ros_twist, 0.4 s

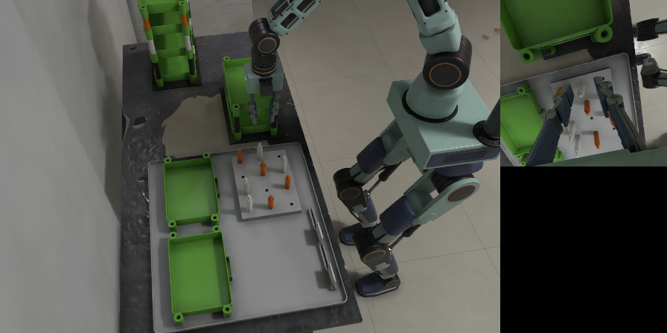R 479 -95 173, -1 -2 -100, -100 0 1, 38. Base. Camera 653 800 1128, -9 -60 -80, -99 16 -1

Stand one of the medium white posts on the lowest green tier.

twist: {linear: {x: 0.032, y: 0.087, z: -0.091}, angular: {x: 0.01, y: 0.00, z: 0.00}}
gripper: {position: 0.038}
cmd_vel: {linear: {x: 0.000, y: 0.000}, angular: {z: 0.000}}
